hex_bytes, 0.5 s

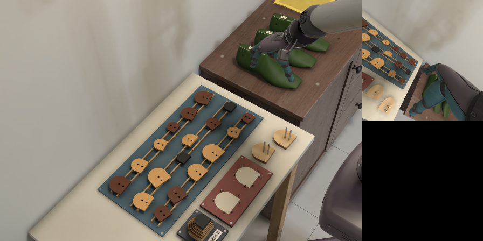R 191 960 925, 10 100 -1, -78 8 63, 96, tips 15 -12 123, 23 106 124, 6 106 125, -10 40 66, -21 39 60. Base. Camera 1211, -5 78 62, 100 6 0

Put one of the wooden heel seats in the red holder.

81B693BC989A81580A000800800800800800800800800800800800800800800800800800800
